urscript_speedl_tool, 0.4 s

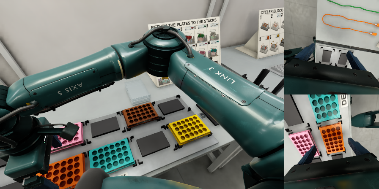R -221 358 126, 0 100 -1, 36 -1 -93, 104. L -495 273 30, -1 100 -2, -31 2 95, 104. Base. Head -18 43. Camera 437, 0 68 73, 100 0 0

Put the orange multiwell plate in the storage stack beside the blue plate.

speedl(in_tool([-0.019, 0.009, 0.067, 0.00, 0.00, 0.00]), a=5) # right
rq_move(15) # right
speedl(in_tool([0.000, 0.000, 0.000, 0.00, 0.00, 0.00]), a=5) # left
rq_move(14) # left
set_base([0.000, 0.000, 0.000])
set_head([0.00, 0.00])
